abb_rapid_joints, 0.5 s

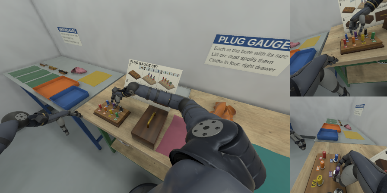R joints 40 48 -41 100 53 -55 48, 611 -203 964, 8 46 -88, 100 -5 6, 13, tips 15 26 125, 16 67 125, 6 43 72, -10 41 63, -22 39 57. L joints 69 24 -71 61 99 -59 -20, 637 48 944, -24 -23 -94, -62 78 -3, 96, tips 15 12 123, 21 -106 124, 4 -106 125, -13 -107 122, -28 -104 102. Torso joints 733. Base. Head -41 41. Camera 113 -56 1452, 56 -50 -66, -66 -75 0
T_ROB_R: MoveAbsJ [40.4,47.8,-40.6,100.1,53.3,-54.7,48.0], vmax, fine, tool0;
T_ROB_R: g_MoveTo 13.5;
T_ROB_R: Set_thumb [15.2,26.4,124.5];
T_ROB_R: Set_index [15.5,66.9,125.2];
T_ROB_R: Set_middle [6.4,42.8,71.9];
T_ROB_R: Set_ring [-9.8,41.5,63.3];
T_ROB_R: Set_little [-21.7,39.3,57.0];
T_ROB_L: MoveAbsJ [69.3,23.6,-70.9,60.6,99.3,-58.6,-20.2], vmax, fine, tool0;
T_ROB_L: g_MoveTo 96.0;
T_ROB_L: Set_thumb [15.1,12.0,123.1];
T_ROB_L: Set_index [21.1,-105.7,124.2];
T_ROB_L: Set_middle [4.0,-106.2,125.3];
T_ROB_L: Set_ring [-12.5,-106.9,121.5];
T_ROB_L: Set_little [-28.1,-104.4,102.2];
Set_torso [732.9];
Set_base [0.0,0.0,0.0];
Set_head [-41.3,41.4];

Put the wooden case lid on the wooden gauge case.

T_ROB_R: MoveAbsJ [40.9,47.9,-40.4,100.6,53.5,-55.5,48.3], vmax, fine, tool0;
T_ROB_R: g_MoveTo 14.6;
T_ROB_R: Set_thumb [15.1,26.6,124.5];
T_ROB_R: Set_index [15.2,67.9,125.0];
T_ROB_R: Set_middle [6.4,43.2,74.3];
T_ROB_R: Set_ring [-9.7,40.4,66.0];
T_ROB_R: Set_little [-21.6,39.1,59.4];
Set_base [0.1,-0.1,0.0];
